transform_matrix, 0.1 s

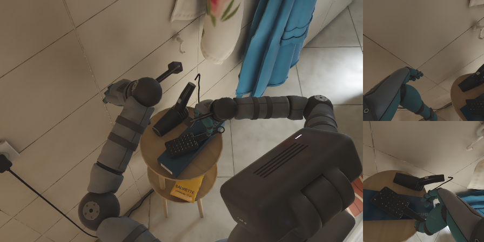R 429 -223 810, -13 8 -99, 92 -37 -15, 51, tips 15 16 125, 23 87 126, 6 77 125, -10 40 66, -22 39 60. L 528 -33 1036, 0 0 -100, -100 0 0, 96, tips 15 12 123, 21 -106 124, 4 -106 125, -13 -107 122, -28 -104 102. Camera 73 215 1840, 36 -34 -87, -71 -71 -2
right matrix: 0.382 0.915 -0.128 0.429 0.924 -0.374 0.082 -0.223 0.027 -0.150 -0.988 0.810; gripper: 0.051; thumb: 0.015 0.016 0.125; index: 0.023 0.087 0.126; middle: 0.006 0.077 0.125; ring: -0.010 0.040 0.066; little: -0.022 0.039 0.060
left matrix: -0.001 -1.000 -0.002 0.528 -1.000 0.001 0.002 -0.033 -0.002 0.002 -1.000 1.036; gripper: 0.096; thumb: 0.015 0.012 0.123; index: 0.021 -0.106 0.124; middle: 0.004 -0.106 0.125; ring: -0.013 -0.107 0.122; little: -0.028 -0.104 0.102

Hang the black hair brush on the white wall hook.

right matrix: 0.381 0.916 -0.127 0.429 0.924 -0.373 0.082 -0.222 0.028 -0.149 -0.988 0.810; gripper: 0.044; thumb: 0.015 0.018 0.125; index: 0.023 0.076 0.126; ring: -0.010 0.040 0.067
left matrix: -0.001 -1.000 -0.001 0.528 -1.000 0.001 0.001 -0.033 -0.001 0.001 -1.000 1.036
